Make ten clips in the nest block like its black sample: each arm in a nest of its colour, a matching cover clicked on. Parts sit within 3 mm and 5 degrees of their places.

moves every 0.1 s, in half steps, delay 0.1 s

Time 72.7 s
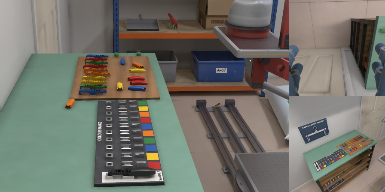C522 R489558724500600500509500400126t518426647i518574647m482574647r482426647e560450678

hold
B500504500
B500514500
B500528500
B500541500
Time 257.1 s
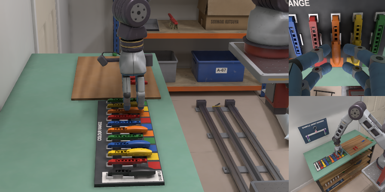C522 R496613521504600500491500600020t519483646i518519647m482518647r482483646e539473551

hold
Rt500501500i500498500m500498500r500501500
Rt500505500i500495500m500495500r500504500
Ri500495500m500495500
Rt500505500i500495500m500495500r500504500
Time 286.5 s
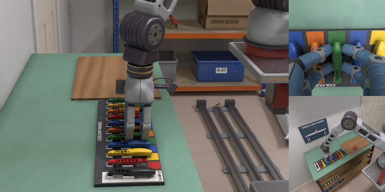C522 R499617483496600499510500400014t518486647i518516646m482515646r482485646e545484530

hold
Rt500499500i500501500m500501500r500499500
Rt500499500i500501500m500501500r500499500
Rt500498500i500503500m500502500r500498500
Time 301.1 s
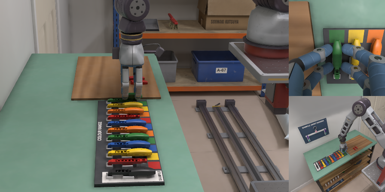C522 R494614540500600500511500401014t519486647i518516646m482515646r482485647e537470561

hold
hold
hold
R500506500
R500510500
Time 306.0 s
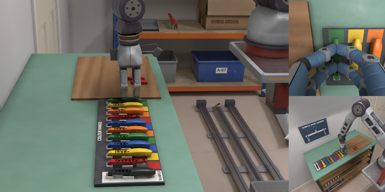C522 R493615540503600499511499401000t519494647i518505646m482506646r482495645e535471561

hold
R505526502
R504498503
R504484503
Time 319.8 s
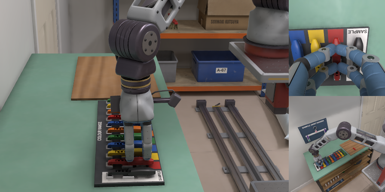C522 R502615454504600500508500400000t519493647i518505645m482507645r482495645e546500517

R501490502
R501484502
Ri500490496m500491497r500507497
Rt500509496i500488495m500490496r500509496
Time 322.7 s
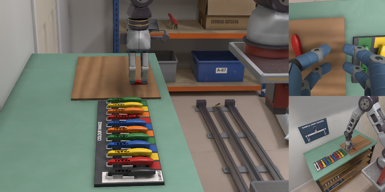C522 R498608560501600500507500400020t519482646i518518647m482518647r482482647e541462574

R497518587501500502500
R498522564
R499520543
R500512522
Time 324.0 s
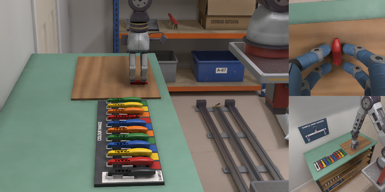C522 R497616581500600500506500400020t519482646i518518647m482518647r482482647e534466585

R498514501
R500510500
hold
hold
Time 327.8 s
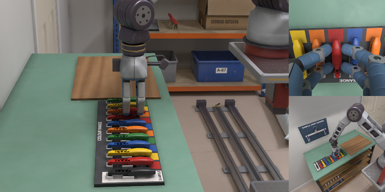C522 R496613511500600500508500400014t519485646i518515646m482514646r482485646e541475546

hold
Ri500495498m500496499
hold
hold
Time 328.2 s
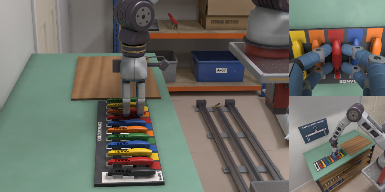C522 R496614511500600500508500400014t519485646i518515646m482515646r482485646e541475546

hold
R498502501
hold
R500504500
hold
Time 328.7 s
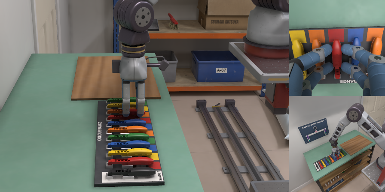C522 R496614511500600500508500400014t519485646i518515646m482515646r482485646e541475546

hold
hold
R500504500
R500508500
R500514500
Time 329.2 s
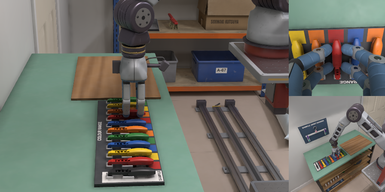C522 R496615511500600500508500400014t519485646i518515646m482515646r482485646e540475545

R500516500
hold
R500504500
hold
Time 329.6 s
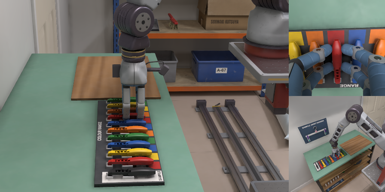C522 R496617511500600500508500400014t519485646i518515646m482515646r482486646e539477545

hold
Rt500503499i500496499m500496499r500504499
Rt500501500i500499500m500499500r500501500
Rt500499500i500501500m500501500r500499500
hold
Rt500499500i500501500m500501500r500499500
Rt500499500i500501500m500501500r500499500
Rt500498500i500502500m500501500r500499500
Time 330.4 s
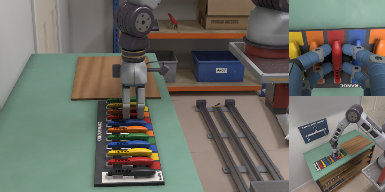C522 R496617511500600500508500400017t519484646i518517646m482516647r482484647e539477545

Rt500499500m500501500
hold
Ri500502500
hold
Ri500502501
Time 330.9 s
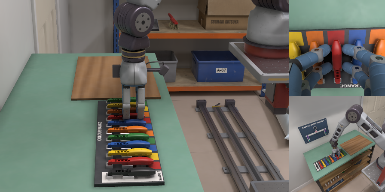C522 R496617511500600500508500400019t519482646i518517646m482517647r482483647e539477545

R500498500
R500494500
R497480499500500496500i500502500
R497470499501500493500i500500499m500501500r500499500
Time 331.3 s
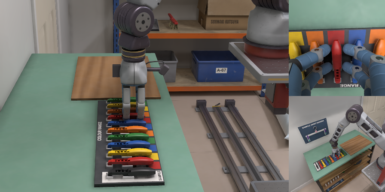C522 R496617511500600500508500400020t519482646i518519647m482517647r482483647e539477545

R497476499501500493500i500499500
Rr500499500
Rt500499500r500499500
hold
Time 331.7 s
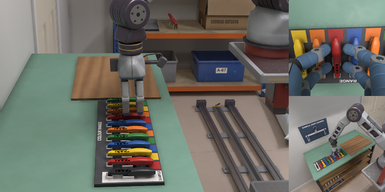C522 R496613511504600500508500400020t519482646i518518647m482518647r482482647e540475546

Rt500502500i500498500m500498500r500502500
Rt500505500i500495500m500495500r500505500
Ri500495500m500495500r500505500
Rt500505500i500495500m500495500r500505500
Rt500505500i500494500m500495500r500505500
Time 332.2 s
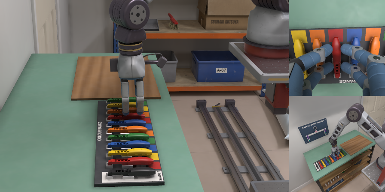C522 R496613511504600500508500400012t519486646i518514647m482514647r482486647e540475546

Rt500505500i500494500m500495500r500505500
Rt500505500i500494500m500494500r500505500
Rt500505500i500494500m500494500r500505500
Rt500504498i500493497m500494497r500506497
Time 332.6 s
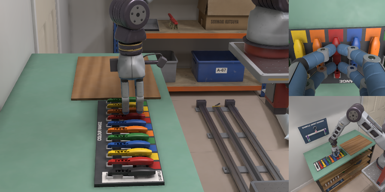C522 R496613511504600500508500400000t519493647i518507647m482508647r482492647e540475546

R500506500t500518490i500474484m500474485r500526485
R501516502t500513493i500480489m500481490r500520490
R501534502t500506498i500491497m500492497r500508497
R501544502t500502500i500496499m500496499r500504499
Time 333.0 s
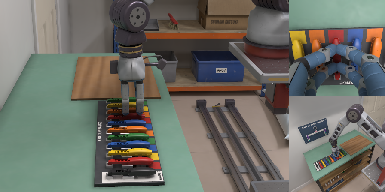C522 R496614511504600500508500400000t519494646i518505646m482505646r482495646e539476546

R501546502t500517491i500474485m500475485r500525485
Rt500520490m500475486r500526486
Rt499515493i500481491m500481491r500520491
R504538503t499510496i500488495m500487495r500513495
R504512503t499507498i500493498m500493498r500508498
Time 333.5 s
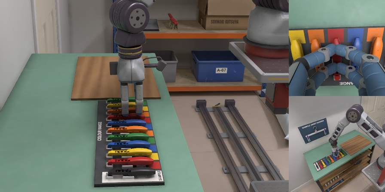C522 R496615511504600500508500400000t519493646i518503644m482504645r482495645e539477545

R503486501
R503482501m500492497r500509497
R500486500t500508497i500489496m500489496r500511496
Rt500509496i500488495m500488495r500512495
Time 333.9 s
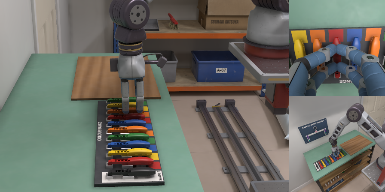C522 R496613511504600500508500400000t519494647i518505646m482506646r482494646e540475546

Rt500510495i500487494m500487494r500513494
R500498500i500486493m500487493
R500486500t500500498i500497497m500497497r500503497
R500472500501500502500t500482501i500518501m500517501r500483501
R502454499t500471500i500532501m500531501r500470501
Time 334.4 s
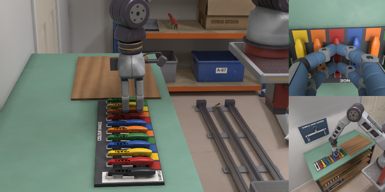C522 R496612511504600500508500400000t519493647i518505646m482506646r482494646e540475547

R504438500499500503500t500473500i500531501m500530501r500471501
R512418501499500503500
R523410502500500504500r500492499
R542428504
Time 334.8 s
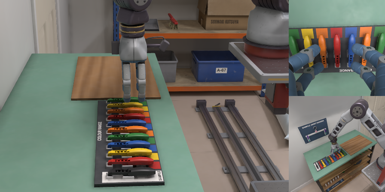C522 R497599511502600500508500400056t519463647i518535647m482536647r482465647e547467551

R556458505501500502500
R555486503
R544496503501500502500
R523502502
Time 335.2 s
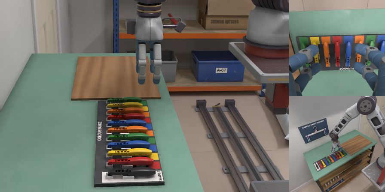C522 R507589512500600500508500400060t519462647i518538647m482538647r482462647e557459555

hold
R500500500
hold
hold
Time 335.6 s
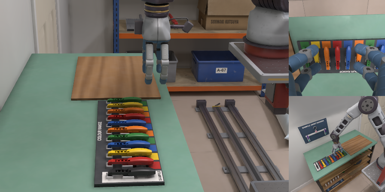C522 R510589512500600501508501400060t519462647i518538647m482538647r482462646e559458555

hold
hold
hold
hold
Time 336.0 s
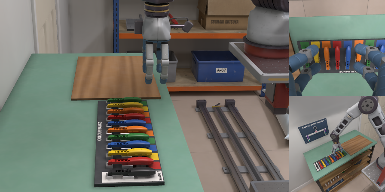C522 R510589512500600501508501400060t519462647i518538647m482538647r482462646e559458555

hold
hold
hold
hold
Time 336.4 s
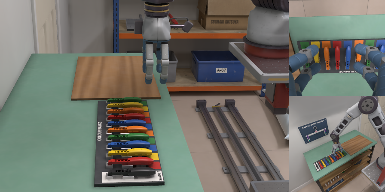C522 R510589512500600501508501400060t519462647i518538647m482538647r482462646e559458555

done
